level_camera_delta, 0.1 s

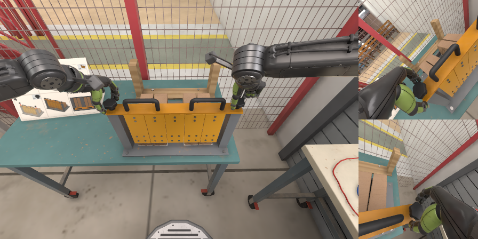R 205 379 404, 1 100 0, 62 -1 79, 54, tips 15 13 124, 24 81 126, 6 82 125, -10 41 62, -22 39 56. L -243 383 392, 0 100 1, -27 1 -96, 53, tips 15 -13 124, 24 -80 125, 7 -81 125, -10 -40 63, -22 -40 55. Base. Head 0 50. Camera 683, 0 77 64, 100 0 0

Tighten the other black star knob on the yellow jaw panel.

R500500499500455500501t500499500i500500500m500500500r500500501l500500502 L501499501500454500501t500500500i500500500m500500500r500500502l500500501 B500500500
